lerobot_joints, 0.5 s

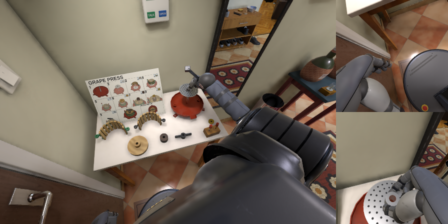R joints -8 44 15 103 21 -63 74, 491 -545 182, 42 21 -88, 45 -89 0, 11, tips 15 29 124, 15 64 125, 6 45 63, -10 43 56, -22 42 51. L joints -35 12 -14 132 8 -85 15, 180 129 60, -48 -8 -87, -87 13 47, 96, tips 15 12 123, 21 -106 124, 4 -106 125, -13 -107 122, -28 -104 102. Torso joints 795. Base. Head -39 53. Camera 90 -76 743, 48 -36 -80, -63 -78 -2
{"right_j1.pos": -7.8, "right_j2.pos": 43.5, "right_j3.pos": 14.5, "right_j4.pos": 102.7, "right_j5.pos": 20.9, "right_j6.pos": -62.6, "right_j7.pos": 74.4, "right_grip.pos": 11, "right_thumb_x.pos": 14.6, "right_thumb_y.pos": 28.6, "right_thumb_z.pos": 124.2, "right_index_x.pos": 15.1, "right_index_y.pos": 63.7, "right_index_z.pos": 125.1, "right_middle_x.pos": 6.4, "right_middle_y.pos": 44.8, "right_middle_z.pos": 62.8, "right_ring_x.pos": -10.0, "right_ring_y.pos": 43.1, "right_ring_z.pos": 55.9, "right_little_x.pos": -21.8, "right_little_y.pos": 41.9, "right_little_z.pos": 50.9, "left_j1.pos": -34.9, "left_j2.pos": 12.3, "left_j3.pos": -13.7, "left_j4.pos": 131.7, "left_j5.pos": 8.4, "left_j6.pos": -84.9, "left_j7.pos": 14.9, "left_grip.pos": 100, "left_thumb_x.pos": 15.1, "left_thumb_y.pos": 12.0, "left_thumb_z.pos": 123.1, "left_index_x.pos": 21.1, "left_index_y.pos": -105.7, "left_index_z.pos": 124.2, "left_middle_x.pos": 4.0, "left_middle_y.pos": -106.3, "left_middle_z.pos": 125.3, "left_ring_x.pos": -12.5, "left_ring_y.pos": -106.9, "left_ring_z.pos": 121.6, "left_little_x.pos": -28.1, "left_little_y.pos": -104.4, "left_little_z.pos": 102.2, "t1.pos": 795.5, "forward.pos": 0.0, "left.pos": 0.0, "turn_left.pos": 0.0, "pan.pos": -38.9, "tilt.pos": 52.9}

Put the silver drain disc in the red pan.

{"right_j1.pos": -8.0, "right_j2.pos": 41.2, "right_j3.pos": 13.5, "right_j4.pos": 99.9, "right_j5.pos": 18.4, "right_j6.pos": -59.2, "right_j7.pos": 73.8, "right_grip.pos": 0, "right_thumb_x.pos": 16.7, "right_thumb_y.pos": 48.3, "right_thumb_z.pos": 118.3, "right_index_x.pos": 18.0, "right_index_y.pos": 45.4, "right_index_z.pos": 118.7, "right_middle_x.pos": 6.3, "right_middle_y.pos": 44.4, "right_middle_z.pos": 63.3, "right_ring_x.pos": -10.1, "right_ring_y.pos": 42.7, "right_ring_z.pos": 55.9, "right_little_x.pos": -21.2, "right_little_y.pos": 41.1, "right_little_z.pos": 51.1, "left_j1.pos": -34.9, "left_j2.pos": 12.4, "left_j3.pos": -13.7, "left_j4.pos": 131.7, "left_j5.pos": 8.4, "left_j6.pos": -84.9, "left_j7.pos": 14.9, "left_grip.pos": 100, "left_thumb_x.pos": 15.0, "left_thumb_y.pos": 12.0, "left_thumb_z.pos": 123.1, "left_index_x.pos": 21.1, "left_index_y.pos": -105.7, "left_index_z.pos": 124.2, "left_middle_x.pos": 4.0, "left_middle_y.pos": -106.2, "left_middle_z.pos": 125.3, "left_ring_x.pos": -12.5, "left_ring_y.pos": -106.9, "left_ring_z.pos": 121.5, "left_little_x.pos": -28.1, "left_little_y.pos": -104.4, "left_little_z.pos": 102.2, "t1.pos": 795.5, "forward.pos": -0.1, "left.pos": 0.0, "turn_left.pos": 0.0, "pan.pos": -38.9, "tilt.pos": 52.9}
